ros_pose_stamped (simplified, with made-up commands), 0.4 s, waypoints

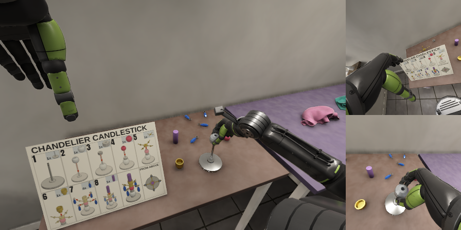R 393 -487 159, 32 24 -92, 62 -79 1, 37, tips 15 20 124, 24 71 126, 6 72 126, -10 42 56, -22 42 51. L 358 -50 513, 0 0 -100, -100 0 0, 96, tips 15 12 123, 21 -106 124, 4 -106 125, -13 -107 122, -28 -104 102. Base. Camera 93 -55 624, 66 -48 -58, -59 -81 0
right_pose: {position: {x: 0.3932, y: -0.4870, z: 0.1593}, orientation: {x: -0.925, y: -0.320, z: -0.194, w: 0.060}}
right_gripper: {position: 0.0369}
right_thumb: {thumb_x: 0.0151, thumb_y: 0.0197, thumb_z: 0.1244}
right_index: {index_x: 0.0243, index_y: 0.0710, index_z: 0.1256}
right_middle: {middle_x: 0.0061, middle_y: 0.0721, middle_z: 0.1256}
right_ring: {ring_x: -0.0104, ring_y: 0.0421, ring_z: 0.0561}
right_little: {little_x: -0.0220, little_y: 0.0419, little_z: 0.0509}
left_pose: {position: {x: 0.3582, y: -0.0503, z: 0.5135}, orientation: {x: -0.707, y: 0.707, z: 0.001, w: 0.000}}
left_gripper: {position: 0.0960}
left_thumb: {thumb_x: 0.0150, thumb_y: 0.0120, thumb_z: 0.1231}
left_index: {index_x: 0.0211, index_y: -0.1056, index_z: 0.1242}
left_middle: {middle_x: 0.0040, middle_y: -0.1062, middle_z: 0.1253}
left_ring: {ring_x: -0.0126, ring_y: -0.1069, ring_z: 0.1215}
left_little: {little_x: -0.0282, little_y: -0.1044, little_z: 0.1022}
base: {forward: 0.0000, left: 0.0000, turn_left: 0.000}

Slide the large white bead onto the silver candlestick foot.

right_pose: {position: {x: 0.3933, y: -0.4866, z: 0.1239}, orientation: {x: -0.925, y: -0.320, z: -0.193, w: 0.061}}
right_gripper: {position: 0.0219}
right_thumb: {thumb_x: 0.0175, thumb_y: 0.0417, thumb_z: 0.1194}
right_index: {index_x: 0.0228, index_y: 0.0602, index_z: 0.1233}
right_middle: {middle_x: 0.0059, middle_y: 0.0605, middle_z: 0.1223}
right_ring: {ring_x: -0.0106, ring_y: 0.0424, ring_z: 0.0560}
right_little: {little_x: -0.0215, little_y: 0.0415, little_z: 0.0511}
left_pose: {position: {x: 0.3584, y: -0.0504, z: 0.5130}, orientation: {x: -0.707, y: 0.707, z: 0.000, w: 0.000}}
